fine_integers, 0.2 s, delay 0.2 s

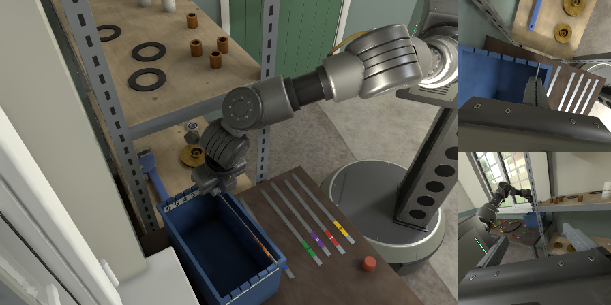R 370 -96 1169, 13 99 -7, 99 -13 2, 110. L 491 674 930, 21 -15 -97, -56 -83 0, 1. Camera 250 1138 1620, 27 -62 -73, -93 -37 -3
36991,-9598,116903,-13533,-12064,-12849,11000,49135,67431,92996,29083,-8876,3831,87

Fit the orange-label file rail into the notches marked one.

36982,-9597,116902,-13530,-12064,-12849,11000,49112,67453,92687,29035,-8736,4170,41
